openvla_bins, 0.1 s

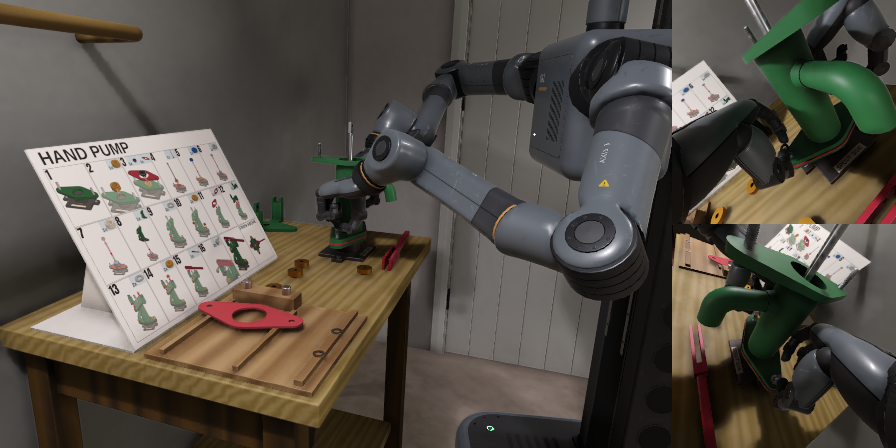R 49 -34 1102, 1 99 15, -91 7 -41, 14, tips 17 25 108, 26 67 109, 6 44 75, -13 40 67. L 1 9 984, -14 87 47, 80 38 -47, 2, tips 17 -32 107, 25 -57 109, 6 -45 64, -13 -42 57. Base. Camera 326, 1 -97 -26

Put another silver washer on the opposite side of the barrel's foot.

128 128 128 128 128 128 36 128 128 128 128 128 128 128 128 128 128 128 128 128 128 128 128 128 128 0 128 128 128 128 128 128 128 128 128 128 128 128 128 128 128
